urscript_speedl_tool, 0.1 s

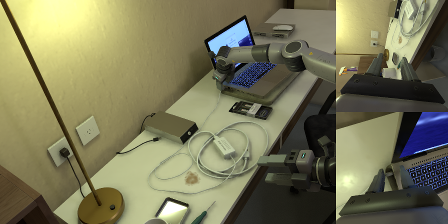R 126 731 1223, -3 89 46, 76 -28 58, 42. L 154 624 574, -79 34 50, 30 94 -17, 50. Camera 780, -10 56 82, 98 18 0

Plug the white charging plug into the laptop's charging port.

speedl(in_tool([-0.005, 0.010, 0.003, -0.03, 0.01, -0.02]), a=5) # right
rq_move(179) # right
speedl(in_tool([0.000, 0.000, 0.000, 0.00, 0.00, 0.00]), a=5) # left
rq_move(119) # left
